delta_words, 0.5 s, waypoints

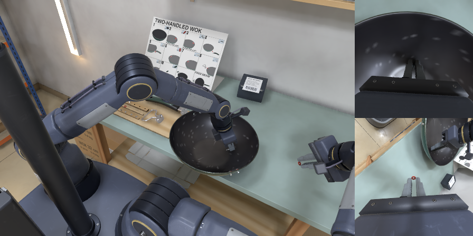R 378 590 458, -23 82 52, -41 -57 71, 10. L 207 720 635, 35 93 6, 18 -1 -98, 7. Base. Camera 746, 0 67 74, 100 0 0

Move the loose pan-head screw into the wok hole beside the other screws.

R right 0 close 2 L down 1 tipaway 0 close 5 B500500500
